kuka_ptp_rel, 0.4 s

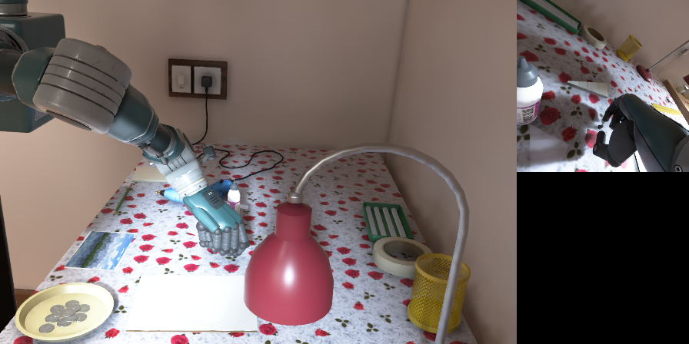R joints 97 39 -129 120 -140 75 -57, 488 -134 742, 0 0 -100, 91 -42 0, 9, tips 17 30 106, 18 64 108, 6 43 74, -10 40 66, -22 39 60. Torso joints 588. Camera 587 -990 1249, -4 93 -36, 100 6 4

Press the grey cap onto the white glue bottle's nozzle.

PTP_REL {A1 -0.43, A2 -0.15, A3 -0.10, A4 -0.25, A5 -0.39, A6 -0.10, A7 0.24}
GRIP(9.3)
